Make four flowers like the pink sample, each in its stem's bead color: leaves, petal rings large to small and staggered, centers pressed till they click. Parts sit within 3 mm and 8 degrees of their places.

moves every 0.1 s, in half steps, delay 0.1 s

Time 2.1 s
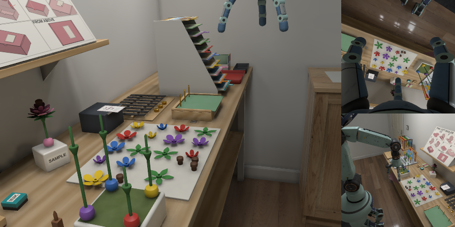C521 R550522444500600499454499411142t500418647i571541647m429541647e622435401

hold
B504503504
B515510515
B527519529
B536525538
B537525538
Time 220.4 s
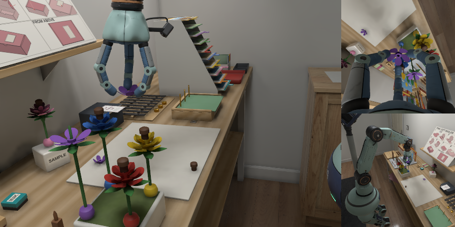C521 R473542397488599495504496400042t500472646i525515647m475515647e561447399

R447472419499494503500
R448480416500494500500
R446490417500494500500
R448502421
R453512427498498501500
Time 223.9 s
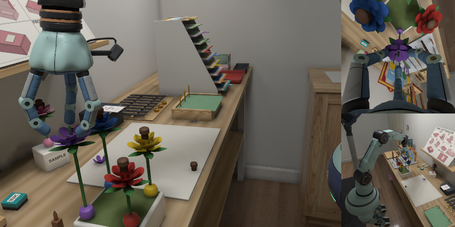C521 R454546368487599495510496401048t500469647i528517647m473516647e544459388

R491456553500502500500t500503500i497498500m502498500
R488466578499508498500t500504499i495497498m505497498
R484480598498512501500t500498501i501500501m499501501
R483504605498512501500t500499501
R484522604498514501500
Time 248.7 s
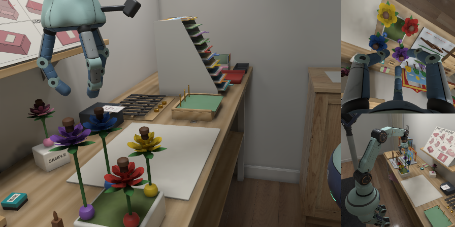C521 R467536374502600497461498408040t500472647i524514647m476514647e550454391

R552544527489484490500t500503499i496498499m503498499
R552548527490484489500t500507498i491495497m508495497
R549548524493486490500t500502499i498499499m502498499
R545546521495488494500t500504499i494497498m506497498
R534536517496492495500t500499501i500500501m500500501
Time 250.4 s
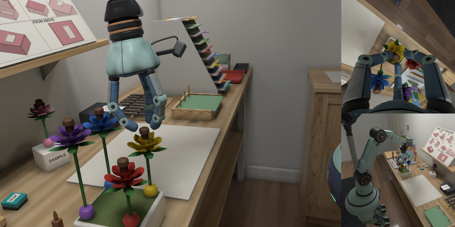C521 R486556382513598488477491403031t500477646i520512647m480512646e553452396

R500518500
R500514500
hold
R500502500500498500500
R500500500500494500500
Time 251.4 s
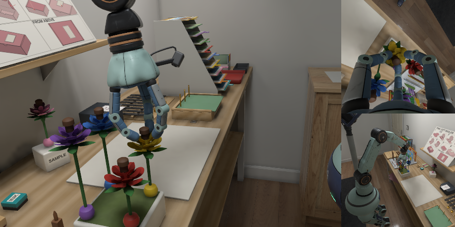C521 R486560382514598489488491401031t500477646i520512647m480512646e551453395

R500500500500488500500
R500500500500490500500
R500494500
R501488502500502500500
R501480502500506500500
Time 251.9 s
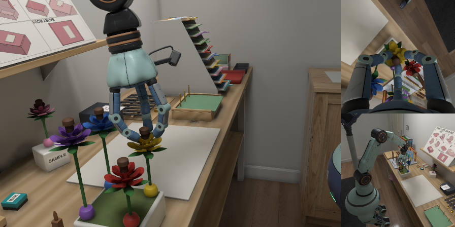C521 R486559382515598490496491400031t500477646i520512647m480512646e551453395

R500476500
R500476500
R500480500
R500488500
hold
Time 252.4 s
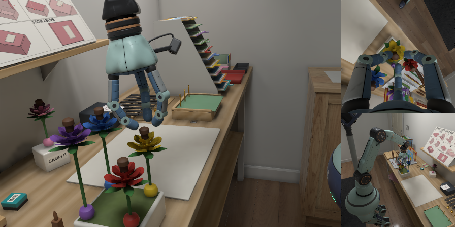C521 R486553383514598490494491401031t500477646i520512647m480512646e553451395

hold
hold
hold
R500480500t500488500i511506500m489506500
R500460500t500480500i517510500m483510500
R500450500
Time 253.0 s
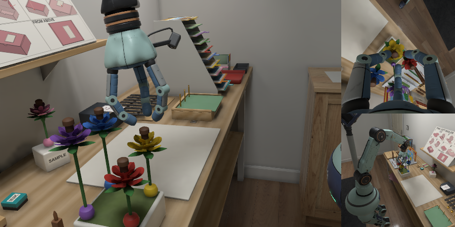C521 R486549383514598490494491401050t500466647i528516647m472516647e555450396

R500450500
R500454500
R500462500
R500478500
hold
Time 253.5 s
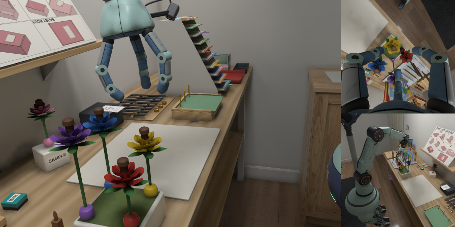C521 R486538383514598490494491401070t500457646i537522647m463521647e559448396

hold
hold
hold
hold
hold
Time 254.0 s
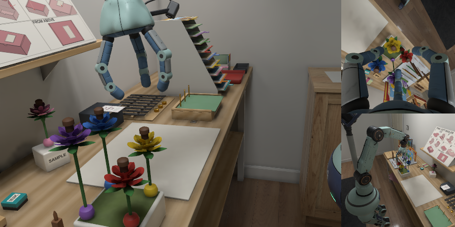C521 R486538383515598490494491401070t500457646i537522647m463521647e559448396

hold
hold
hold
hold
hold
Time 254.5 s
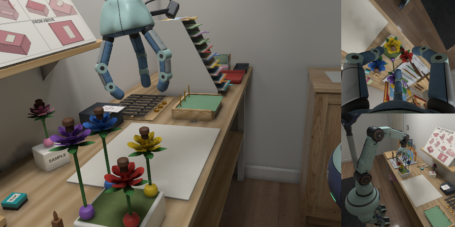C521 R486538383515598490494491401070t500457646i537522647m463521647e559448396

done
